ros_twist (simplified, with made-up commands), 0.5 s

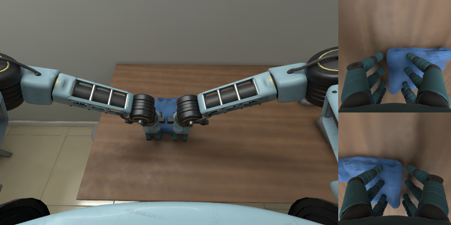R 408 -39 27, 20 8 -98, -98 3 -20, 47, tips 19 -32 131, 19 32 131, -19 31 131, -19 -31 131. L 411 53 28, 20 -10 -97, 98 -1 20, 47, tips 18 32 131, 19 -31 131, -19 -31 131, -19 31 131. Base. Head 0 57. Camera 124 0 604, 54 0 -84, 0 -100 0

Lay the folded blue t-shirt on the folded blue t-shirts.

right_twist: {linear: {x: 0.000, y: 0.000, z: -0.008}, angular: {x: 0.00, y: 0.00, z: 0.00}}
right_gripper: {position: 0.047}
right_thumb: {thumb_x: 0.000, thumb_y: 0.000, thumb_z: 0.000}
right_index: {index_x: 0.000, index_y: 0.000, index_z: 0.000}
right_middle: {middle_x: 0.000, middle_y: 0.000, middle_z: 0.000}
right_ring: {ring_x: 0.000, ring_y: 0.000, ring_z: 0.000}
left_twist: {linear: {x: 0.000, y: 0.000, z: -0.007}, angular: {x: 0.00, y: 0.00, z: 0.00}}
left_gripper: {position: 0.046}
left_thumb: {thumb_x: 0.000, thumb_y: 0.000, thumb_z: 0.000}
left_index: {index_x: 0.000, index_y: 0.000, index_z: 0.000}
left_middle: {middle_x: 0.000, middle_y: 0.000, middle_z: 0.000}
left_ring: {ring_x: 0.000, ring_y: 0.000, ring_z: 0.000}
cmd_vel: {linear: {x: 0.000, y: 0.000}, angular: {z: 0.000}}
head: {pan: 0.00, tilt: 0.00}
